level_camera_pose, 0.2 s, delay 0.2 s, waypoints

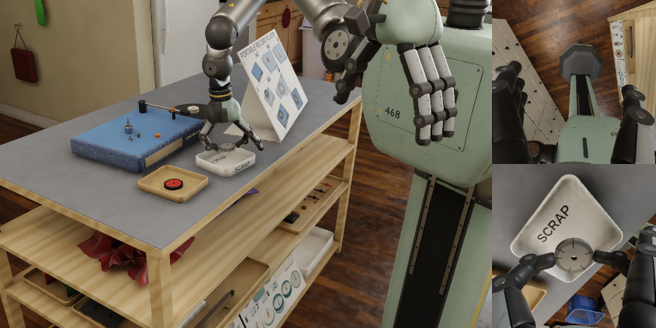R -35 520 1121, 12 99 3, 98 -12 15, 44, tips 0 -31 129, 23 89 140, 0 30 131, -23 88 140. L 183 193 547, 0 100 0, -58 0 82, 126, tips 0 76 145, 23 -74 147, 0 -74 147, -23 -74 147. Camera 573, 1 45 89, 100 -3 0
R491630530512599503598488515044t500500500i500500500m500500500r500500500 L546548387500600500442500582126t500500500i500500500m500500500r500500500

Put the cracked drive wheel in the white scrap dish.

R493640532511599502598489515028t500503499i500504496m500495498r500499500 L546548387500600500442500581126
